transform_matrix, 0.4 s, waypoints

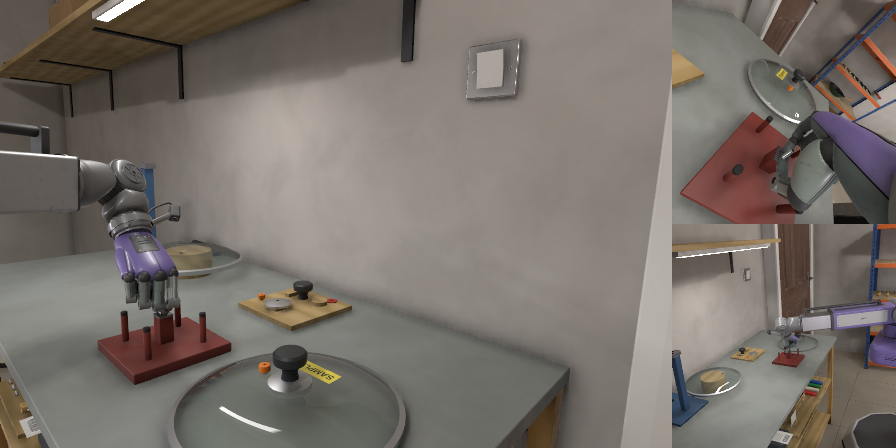R 596 205 56, 0 0 -100, 9 -100 0, 0, tips 18 35 104, 19 58 103, 7 33 73, -8 30 66, -17 31 58. Base. Camera 404 -459 309, 62 77 -15, 78 -63 2
matrix: 0.996 0.088 0.001 0.596 0.088 -0.996 0.002 0.205 0.002 -0.001 -1.000 0.056; gripper: 0.000; thumb: 0.018 0.035 0.104; index: 0.019 0.058 0.103; middle: 0.007 0.033 0.073; ring: -0.008 0.030 0.066; little: -0.017 0.031 0.058
base: 0.000 0.000 0.000

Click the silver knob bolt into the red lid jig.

matrix: 0.996 0.088 0.000 0.596 0.088 -0.996 0.001 0.204 0.000 -0.001 -1.000 0.061; thumb: 0.018 0.033 0.104; index: 0.018 0.063 0.105; middle: 0.007 0.033 0.072; little: -0.016 0.031 0.059
